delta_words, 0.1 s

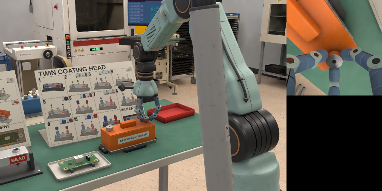R 8 438 1168, 0 100 0, 56 0 83, 24, tips 0 -20 146, 17 10 147, -18 10 146. Base. Camera 1394, 0 29 96, 100 0 0

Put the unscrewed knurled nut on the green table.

R down 1 ccw 13 close 6t500503499i495497498m505497498 B500500500
